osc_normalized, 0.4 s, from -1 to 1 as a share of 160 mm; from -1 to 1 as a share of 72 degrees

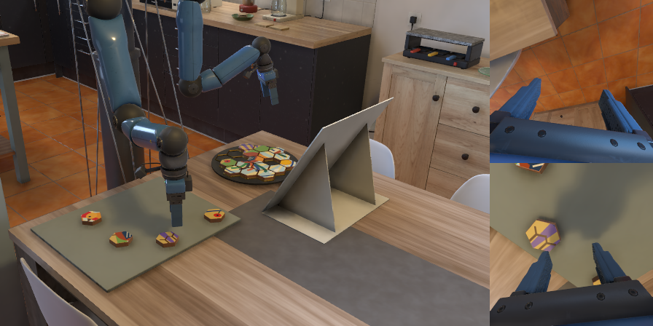R 523 -404 806, 0 1 -100, -72 70 1, 66. L 276 466 864, 14 17 -97, -79 62 0, 94. Base. Camera 1376 -1329 1568, -51 75 -43, 82 57 3

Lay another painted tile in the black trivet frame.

[0.076, -0.266, -0.067, 0.000, 0.004, 0.056, -0.41, 0.000, 0.000, 0.000, 0.000, 0.000, 0.000, -1.00, 0.000, 0.000, 0.000]
